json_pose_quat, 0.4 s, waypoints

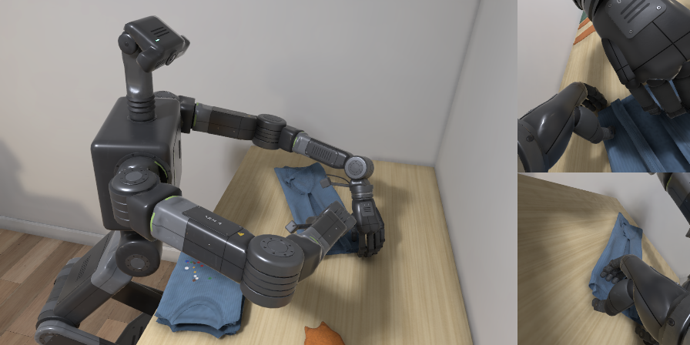R 452 -88 16, 1 4 -100, -5 100 4, 46, tips 15 16 124, 21 77 125, 4 77 125, -12 78 122, -27 80 109. L 582 -90 16, 1 2 -100, -6 100 2, 47, tips 15 -15 124, 21 -78 125, 4 -77 125, -13 -78 122, -27 -80 109. Base. Camera 236 -894 791, 6 84 -54, 100 -8 -1
{"right": {"position": [0.452, -0.088, 0.016], "rotation": [0.005, -0.026, 0.999, 0.021], "gripper": 0.046, "thumb": [0.015, 0.016, 0.124], "index": [0.021, 0.077, 0.125], "middle": [0.004, 0.077, 0.125], "ring": [-0.012, 0.078, 0.122], "little": [-0.027, 0.080, 0.109]}, "left": {"position": [0.582, -0.090, 0.016], "rotation": [0.003, -0.030, 1.000, 0.008], "gripper": 0.047, "thumb": [0.015, -0.015, 0.124], "index": [0.021, -0.078, 0.125], "middle": [0.004, -0.077, 0.125], "ring": [-0.013, -0.078, 0.122], "little": [-0.027, -0.080, 0.109]}, "base": [0.000, 0.000, 0.000]}

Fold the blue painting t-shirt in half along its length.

{"right": {"position": [0.451, -0.085, 0.013], "rotation": [0.003, -0.026, 0.999, 0.018], "gripper": 0.031, "thumb": [0.015, 0.024, 0.124], "index": [0.021, 0.069, 0.125], "middle": [0.004, 0.069, 0.125], "ring": [-0.012, 0.068, 0.122], "little": [-0.028, 0.072, 0.109]}, "left": {"position": [0.581, -0.085, 0.012], "rotation": [0.002, -0.030, 1.000, 0.005], "gripper": 0.033, "thumb": [0.015, -0.022, 0.124], "index": [0.021, -0.069, 0.125], "middle": [0.004, -0.068, 0.125], "ring": [-0.013, -0.068, 0.122], "little": [-0.028, -0.070, 0.109]}}
